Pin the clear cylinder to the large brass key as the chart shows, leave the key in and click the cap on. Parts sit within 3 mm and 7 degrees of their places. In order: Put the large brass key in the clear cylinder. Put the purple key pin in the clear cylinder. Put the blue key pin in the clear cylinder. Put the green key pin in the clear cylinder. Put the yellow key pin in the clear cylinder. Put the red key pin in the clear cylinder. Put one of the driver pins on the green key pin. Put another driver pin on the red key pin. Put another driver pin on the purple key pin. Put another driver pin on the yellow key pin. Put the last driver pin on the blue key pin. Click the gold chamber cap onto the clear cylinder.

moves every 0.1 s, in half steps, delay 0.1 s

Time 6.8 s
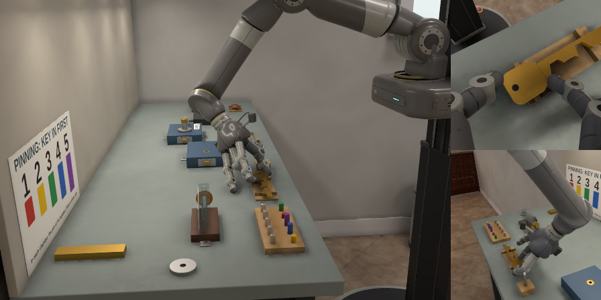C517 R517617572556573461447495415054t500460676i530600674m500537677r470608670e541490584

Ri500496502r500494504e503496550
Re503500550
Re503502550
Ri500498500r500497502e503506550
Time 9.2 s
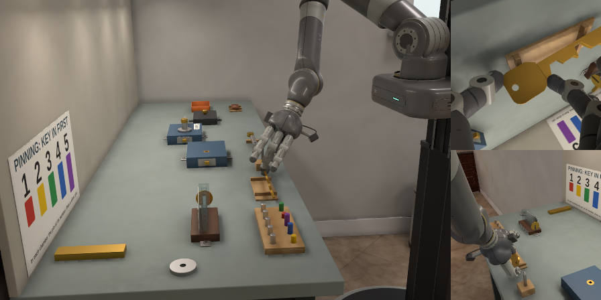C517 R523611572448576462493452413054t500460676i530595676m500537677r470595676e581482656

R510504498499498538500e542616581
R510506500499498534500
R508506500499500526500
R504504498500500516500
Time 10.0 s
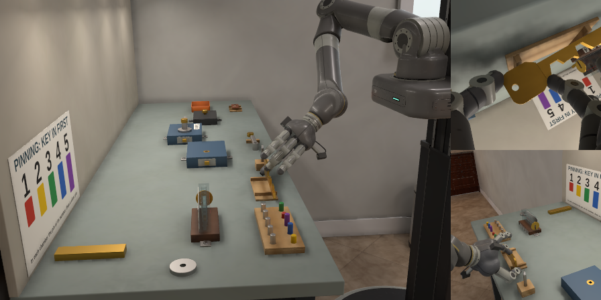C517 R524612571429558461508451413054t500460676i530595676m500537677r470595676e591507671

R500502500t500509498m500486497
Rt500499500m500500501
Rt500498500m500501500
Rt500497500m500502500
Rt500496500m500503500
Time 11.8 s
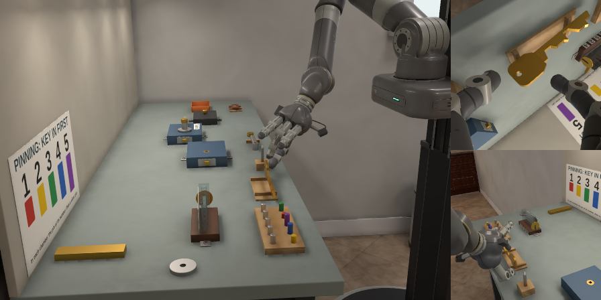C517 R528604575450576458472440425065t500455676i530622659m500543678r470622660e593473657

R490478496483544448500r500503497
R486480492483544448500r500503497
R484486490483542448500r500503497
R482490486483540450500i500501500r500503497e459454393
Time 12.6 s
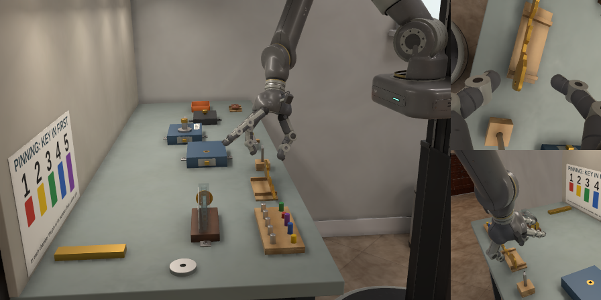C517 R523600571490589456403481484065t500455676i530625657m500543678r470617663e575453618

R496508494491522474500r500508493e472516485
R500504498496510488500r500503497
hold
hold
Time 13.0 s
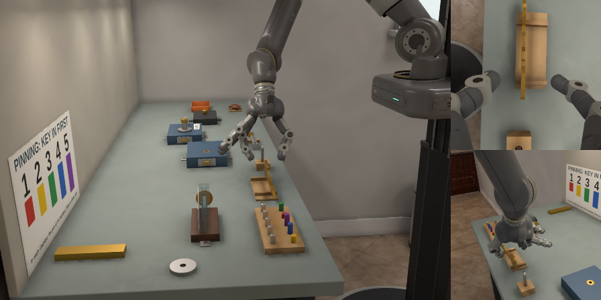C517 R522601570498588452400497498065t500455676i530625657m500543678r470625657e572455616

hold
R502510498t500507500m500493500
R502518496t500512500m500488500
R502522496498500500500t500512500m500488500
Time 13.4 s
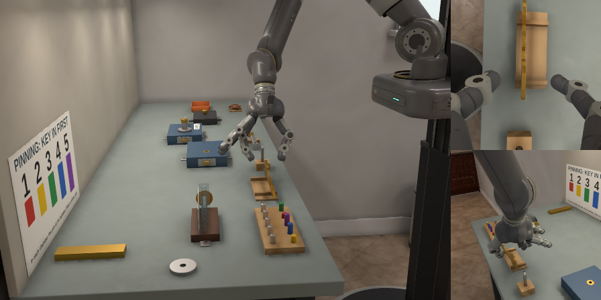C517 R523603570498588452400496498059t500458676i530625657m500540678r470625657e571456616

R500520498t500512500m500488500
R500518502t500512500m500488500
R500516502t500512500m500488500
R500512500t500503499m500496499r500499501
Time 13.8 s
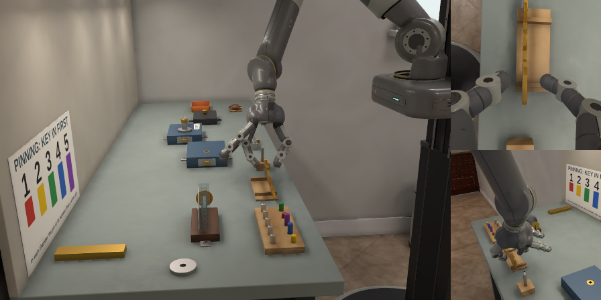C517 R523607569498587451400496498030t500472676i530625657m500525678r470625657e568460619

R502510500t500512496i500497503m500483494r500495504
Rt500502500i500499500m500499500r500500501
Rt500510497i500498502m500486495r500497502
Rt500499502i500502498m500504503r500503498
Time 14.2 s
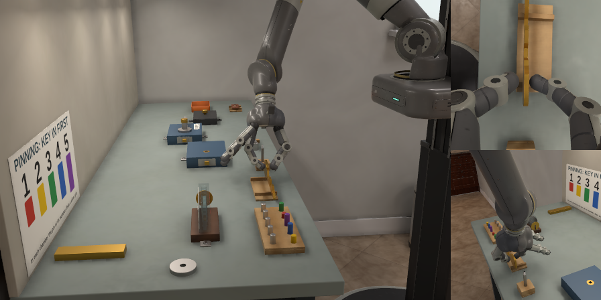C517 R523609569498587451400496498012t500480674i530623659m500515676r470622659e567461619

Rt500503500i500500501m500495499r500501500
Rt500511496i500496503m500484493r500494505
Rt500499501i500501499m500505502r500500499
Rt500496502i500503497
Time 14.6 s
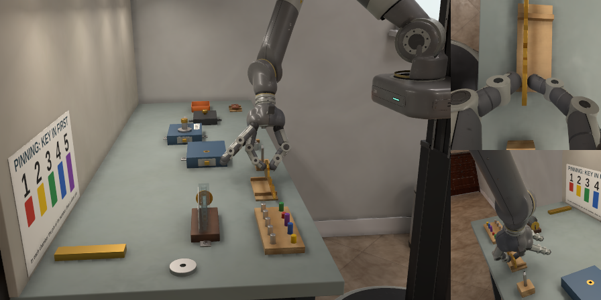C517 R523609569498587451400496498001t500484674i530621660m500509674r470620661e567461619

Rm500511504r500505496
Rm500503502
R500500498500500502500t500504500m500496500
R502502498500502504500
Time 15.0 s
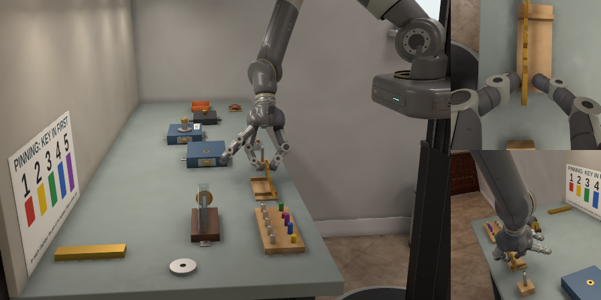C517 R523609569498587451400496498015t500480676i530624657m500518679r470625656e568461620

Rt500505500m500494499
Rt500504500m500495500
Rt500504500m500496500
Rt500501500m500499500
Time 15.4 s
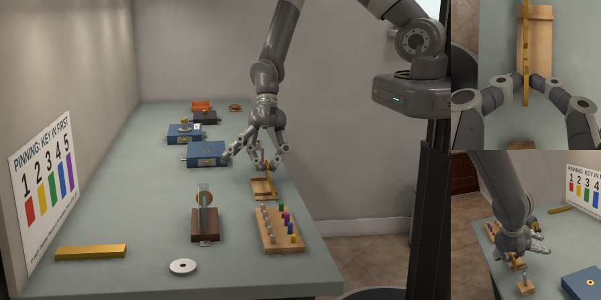C517 R523609569496587451400495499004t500485676i530624657m500512678r470625657e568461621

Rt500510495i500496503m500483492r500498502
Rt500520490i500494505m500468482r500494505
Rt500527485i500492506m500460474r500491508
Ri500492506r500492507
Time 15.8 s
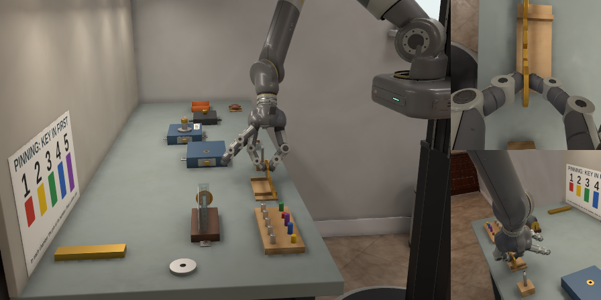C517 R523609569496587451400495499000t500487675i530619661m500510677r470619662e568461621

R500492500i500492506r500492506
R500482500t500526486i500492505m500461475r500492506
R494474498i500492505
R486470498498504500500i500492505r500498501
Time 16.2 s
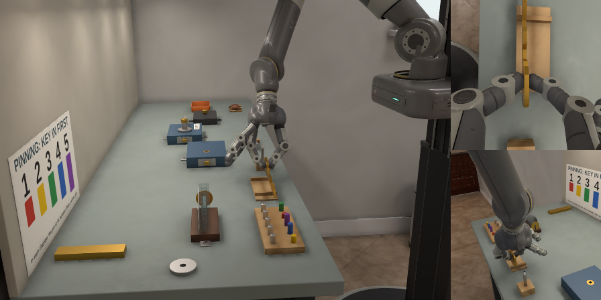C517 R522606569496587451400494499000t500487675i530609668m500510677r470609670e570458619

R466472495496510500500i500493504
R442478491494516500500i500493504
R422486484492522500500i500493504r500497502
R412494482490524502500r500495503
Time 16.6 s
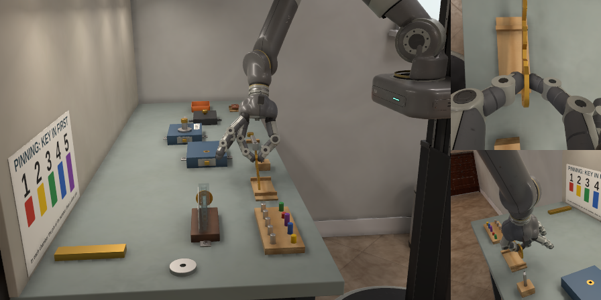C517 R510601567490585449401495511000t500487675i530601673m500510677r470607670e568459617

R414500482490522502500i500494503
R418506480492518502500
R429510478496512502500
R441512479
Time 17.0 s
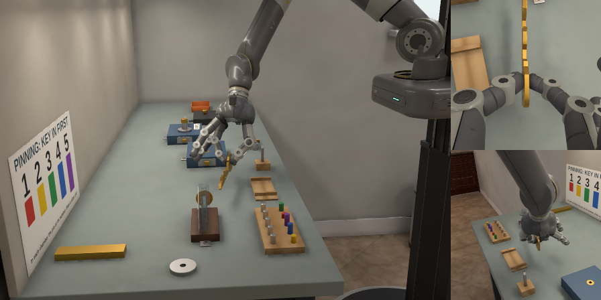C517 R492602562483583446403496524000t500488675i530595676m500510677r470603673e561466616

R457512479r500498501
R473514477
R488512482
R498508488
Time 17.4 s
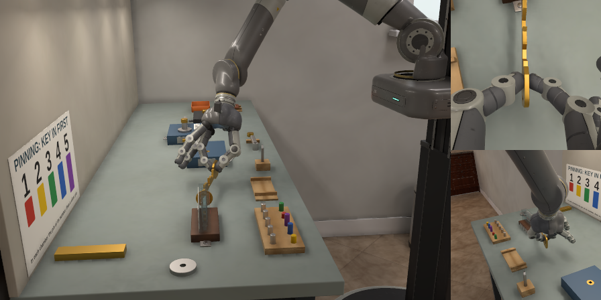C517 R485605558483583446403495524000t500488675i530595676m500510677r470601674e556470612

R502504494
hold
hold
hold
R502500498
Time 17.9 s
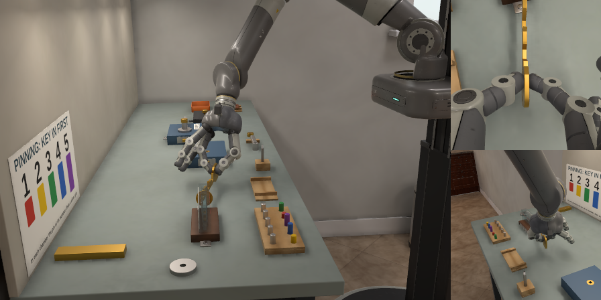C517 R486606557482583446403495525000t500488675i530595676m500510677r470601674e556471612

R504504496
R504506496
R502504496
R504502496
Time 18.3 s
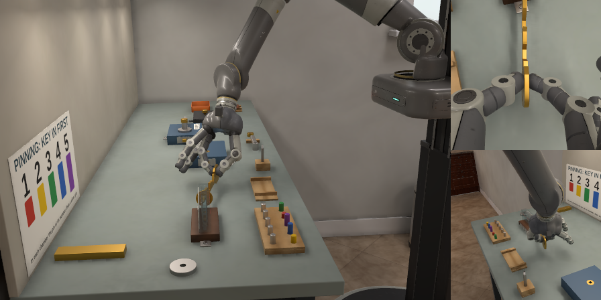C517 R486607556482583446403495525000t500488675i530595676m500510677r470601674e555471612

hold
R504500498
R504500498
R504500498
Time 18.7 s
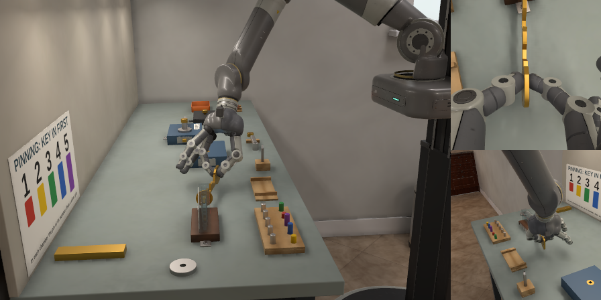C517 R487607556482583446403495525000t500488675i530595676m500510677r470601674e555471613

R504500498
R502500496498500500500
R500500496
hold
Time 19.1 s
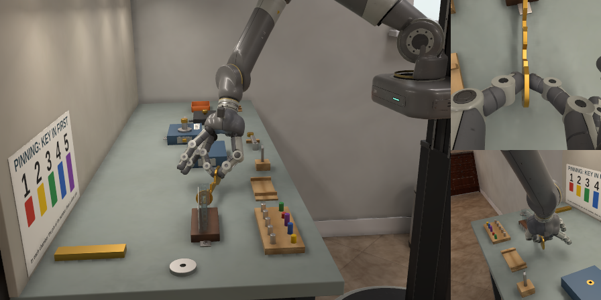C517 R487608555482582446403495525000t500488675i530595676m500510677r470601674e555472613

hold
hold
R490498504498492504500t500523488m500464477r500498501
R478498507498482508500t500521490m500466480
R472500503498480506500t500520491m500468482
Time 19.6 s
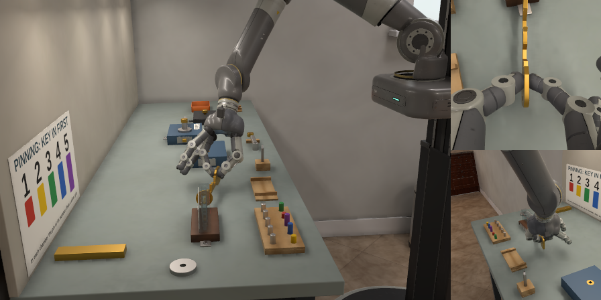C517 R486608555483581445402493520000t500487675i530595676m500510677r470600674e554474614

R470502495500480502500t500519491m500469483
R474502489502482500500t500518491m500471483r500499500
R478500487504486500500m500471484
R486498486506490500500t500518492m500472484r500499500
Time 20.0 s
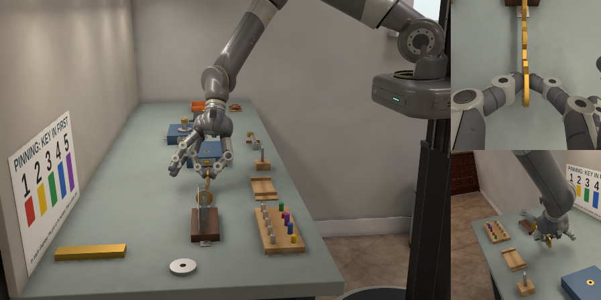C517 R480608554490582443401492506000t500487675i530595676m500510677r470599675e550478610

R490498484506492500500t500517492r500497501
R492500482504494500500m500472485
R497502478504498500500r500497501
R501500476
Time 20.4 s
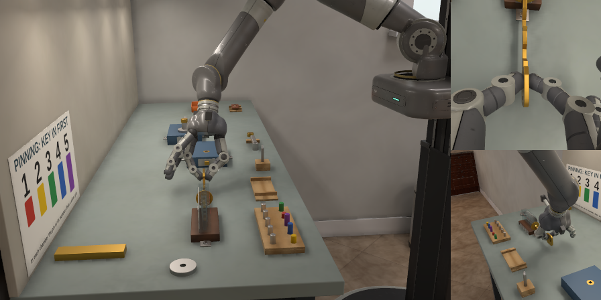C517 R478608550493584446400492500000t500487675i530595676m500510677r470596676e548478604

R503498474502500502500
R503500472502500502500
R503500466502502500500
R503500464
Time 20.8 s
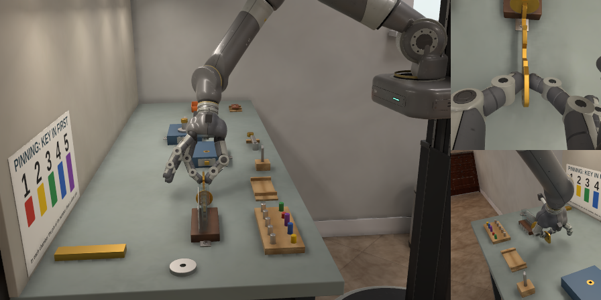C517 R478609544493585447400491500000t500487675i530595676m500510677r470595676e548478600

R503500464502500500500
R503500468
R503500472
R502500484
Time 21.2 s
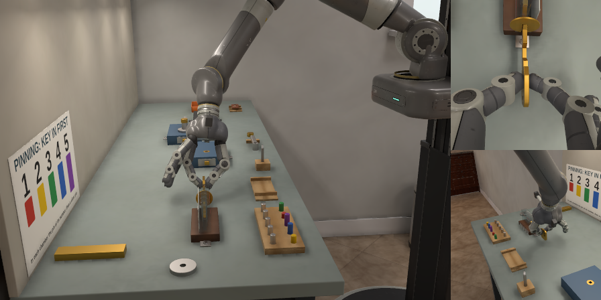C517 R479609537492585448400491500000t500487675i530595676m500510677r470595676e547477595

hold
hold
R500500492502500500500
R500502482502500498500
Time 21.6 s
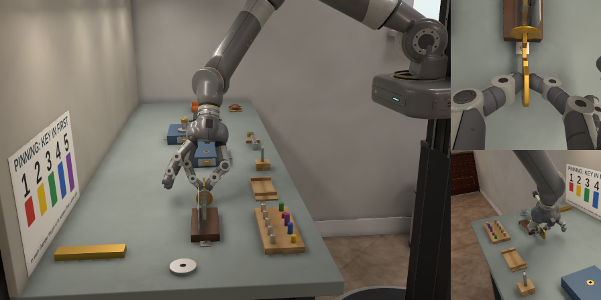C517 R479609535492585448400491500000t500487675i530595676m500510677r470595676e547477594

R501502476
R501502476
R501502474
R503502472
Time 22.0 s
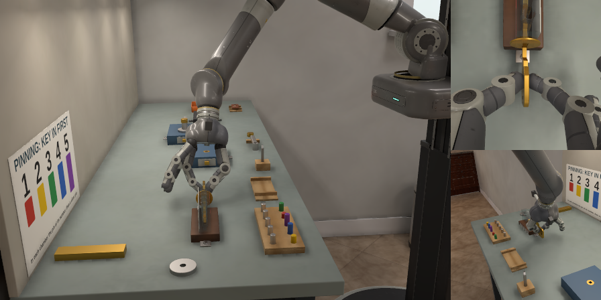C517 R479609530493586449400492500000t500487675i530595676m500510677r470595676e546478590

R503502474
R501500478
R500500482502500500500
R500500486
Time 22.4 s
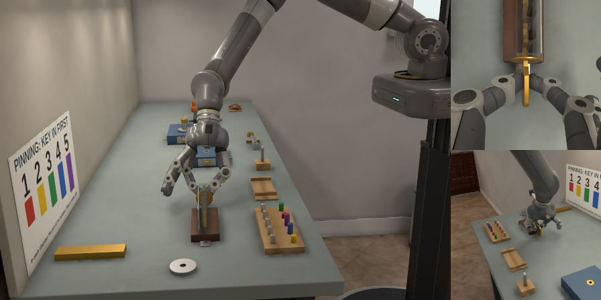C517 R479610525493586449400492500000t500487675i530595676m500510677r470595676e546478587

R502500490
hold
hold
Rt500514493m500478488
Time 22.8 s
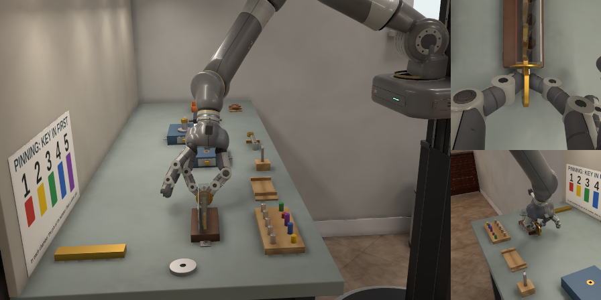C517 R479610523493586450400492500000t500487675i530595676m500510677r470595676e546478586

Rt500504500i500505498m500486494r500505498
Rt500474509i500513493m500520507r500514493
Rt500444509i500522487m500549509r500520488
R500502498500500500500t500430501i500520487m500565504r500521486
Rt500444494i500514490m500559495r500516489
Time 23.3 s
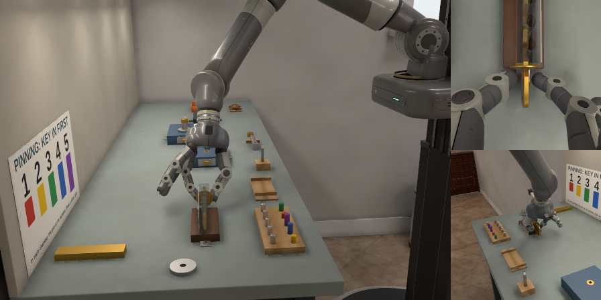C517 R480610523493586450400492500063t500454685i530612667m500541687r470610668e546479586

Ri500510492m500536492r500511492
Rt500484494m500520494
Rt500491496r500502498
R500496500t500499497m500499498
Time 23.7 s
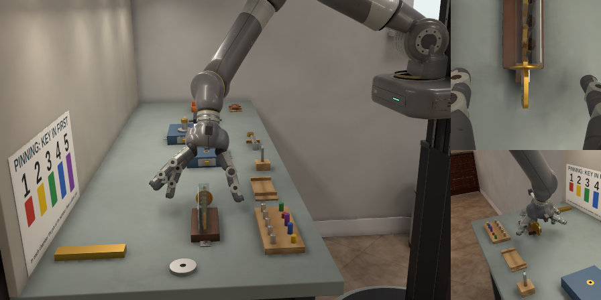C517 R479610523493586450400492500152t500411678i530624657m500588679r470623658e546479586

R502480500t500509498m500489499
R504462498
R510452494t500511499m500489499
R516452490t500508500m500488500
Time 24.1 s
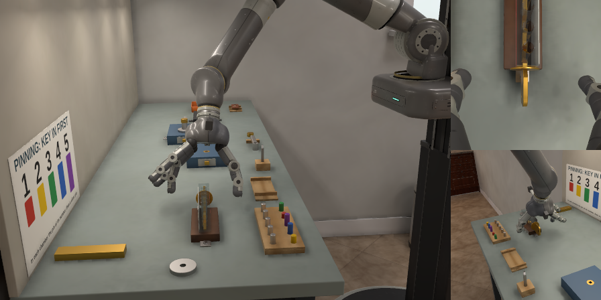C517 R480604523493586450400492500136t500419676i530624657m500579678r470622660e549473586

R526460483500504500500t500507500m500488500
R537470477500510500500t500506500m500487500
R545478473500518498500t500507500m500488500
R547486471498522498500t500507499m500488500
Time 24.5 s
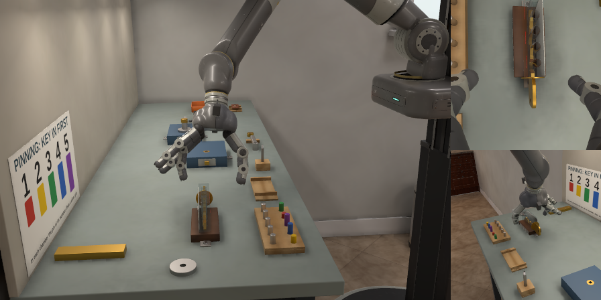C517 R487596519490586450401492506113t500427676i530624657m500563678r470622660e556464584

R547492469498526500500t500508499m500488500
R547494471500530500500t500509500m500488499
R549496469500530498500t500509500m500488493
R549500469498532498500t500510500m500488488
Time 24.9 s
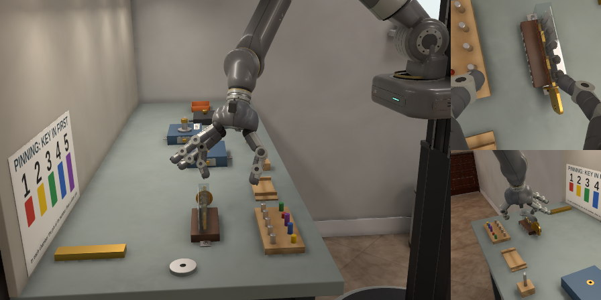C517 R497594512480586453404492528089t500436676i530624657m500548677r470622660e562457581

R549504469498532500500t500510500m500487484
R549504471500532500500t500510500m500489489
R549506471500532500500t500509498m500490494
R549508469500530500500t500512491m500491499
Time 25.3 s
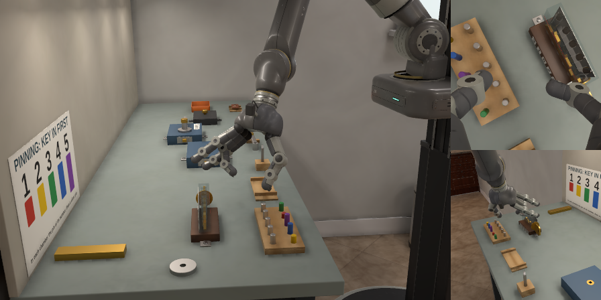C517 R507595505469585459414493551061t500447676i530624657m500532661r470622660e564456580

R547510471498528498500t500512487m500487500
R545512471498526498500t500512485m500489500e486514490
R545514471500522500500t500511489m500494499e484518482
R545518471500516500500t500508494m500497499
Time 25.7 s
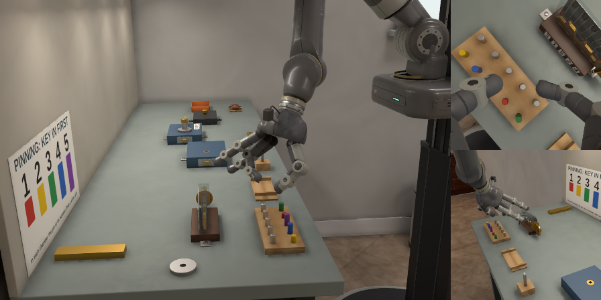C517 R518597499461586465427495568032t500463661i530624657m500519660r470622660e561458578

R543522471500508500500t500506498
R539526475t500505500
R526528483t500506501m500499500
R514524490t500507500
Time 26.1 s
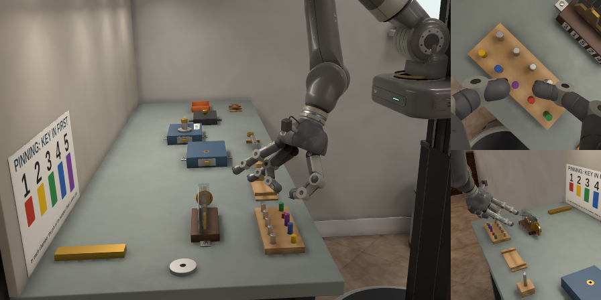C517 R526602493459586468431494572023t500471657i530624657m500518660r470622660e557463572

R506514498t500506500
Rt500505500
R500500500t500505500
Rt500500499
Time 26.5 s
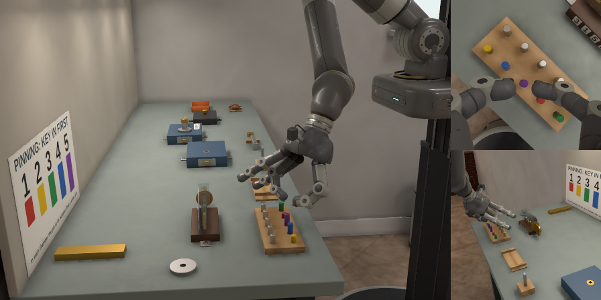C517 R528605493459585468431494572016t500477658i530624657m500517660r470622660e556465572

R500502500t500502499i500498502m500495498r500501499
R500510502t500501500i500500501m500499500r500503497
R500520502t500504499i500496504m500495498r500501499
R498526500t500502500i500501499m500502501r500505496
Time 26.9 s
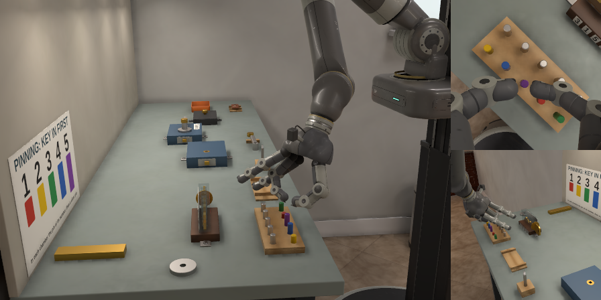C517 R528607493459586468431494572012t500479657i530624657m500515659r470621660e554467572

R498526500500502500500i500501499
R500522502t500500501r500503497
R500516500i500503497r500501499
R500508500
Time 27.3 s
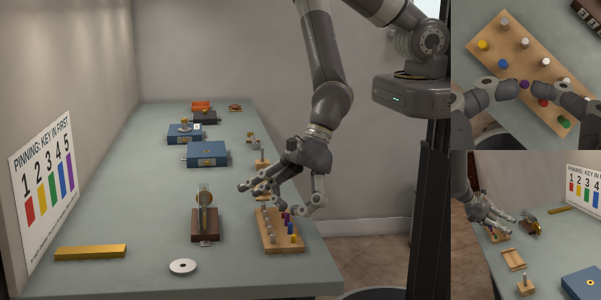C517 R527612493459586468431494572012t500481658i530623659m500516660r470624657e551472571

hold
hold
Rt500505500i500502498m500496500
hold
Rt500505500m500495500
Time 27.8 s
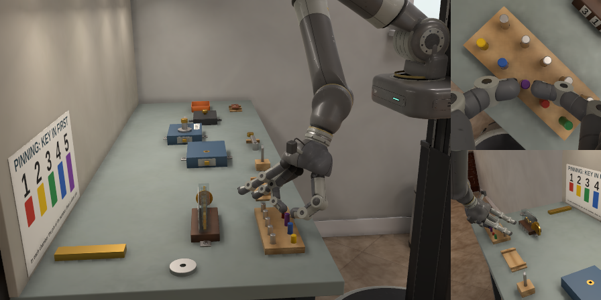C517 R527613493459586468431494572009t500483658i530622659m500514660r470625657e551472571

Rt500504500m500495500
Rt500500499m500499500
R500502500t500501498i500501499m500497498r500496503
R500498500i500499501r500494505
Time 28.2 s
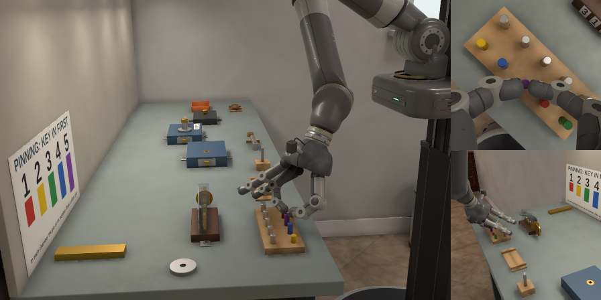C517 R527612493459586468431494572005t500485658i530622660m500512661r470625657e551472571

R500480500t500502499i500497502m500496498r500493506
R496456500i500497502r500493506e526462509
R482434504r500493505
R462424507t500503499i500495504r500496503
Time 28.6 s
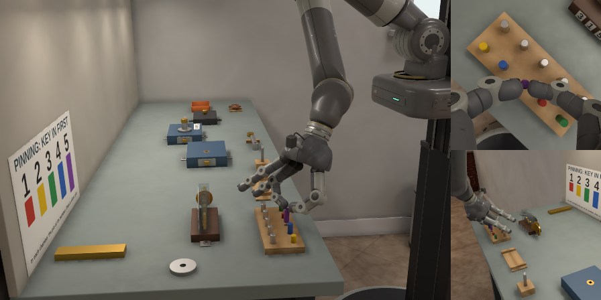C517 R527606493459586468431494573005t500484658i530617663m500512660r470616664e557464573

R436434510i500494504r500497502
R416452512r500497502
R404468514e516486496
R400478515e502500494
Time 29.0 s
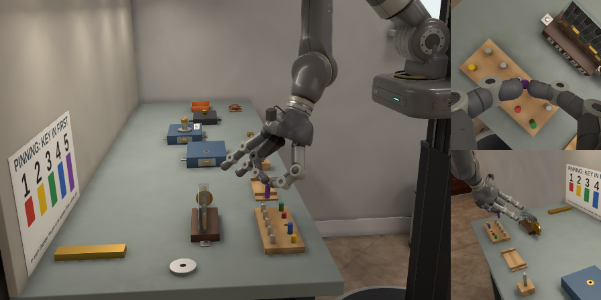C517 R511593495459586468431494573004t500484658i530611667m500512660r470612667e565456572

R402486518e484514506
R404490516e463532529
R414496516
R426502516
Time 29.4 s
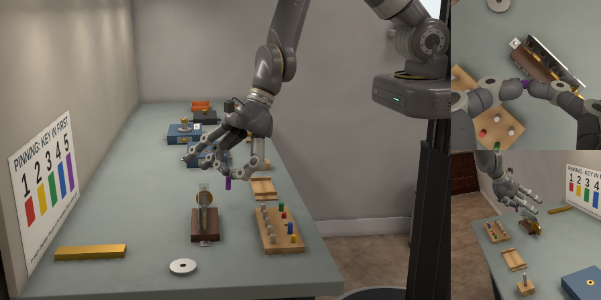C517 R489590499459586468431495573004t500484658i530611667m500512660r470611668e558462578

R452508509
R478514501
R492512500500500502500
hold
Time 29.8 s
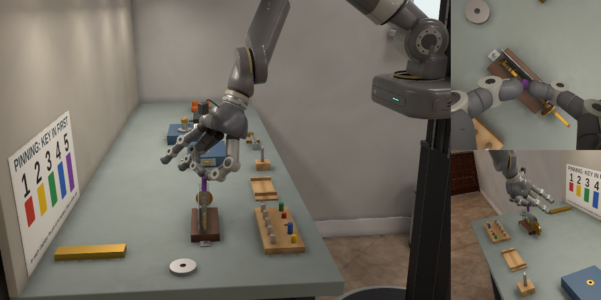C517 R480593500460586468431495572004t500484658i530611667m500512660r470611668e553468581

hold
hold
R502500502
R502502502
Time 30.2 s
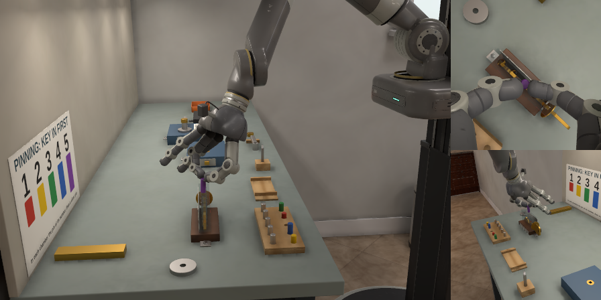C517 R480593500459585468431494572004t500484658i530611667m500512660r470611668e554467580

R502506502
R500510500
R500522500
R500530500
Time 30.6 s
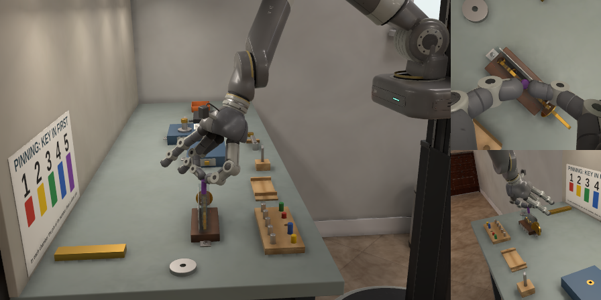C517 R480595501459585468431494573004t500484658i530611667m500512660r470611668e553468578

R500526500
R500518500
hold
R500502500
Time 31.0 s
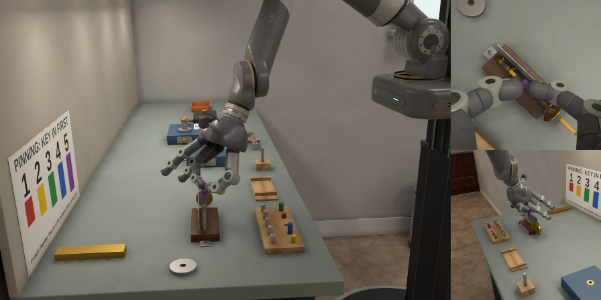C517 R480600501459586468431494572004t500484658i530611667m500512660r470611668e552470576

hold
hold
Rt500502499i500499501m500497499
R502494500t500501500i500499500m500499500
R510482498t500499500i500500499m500501500
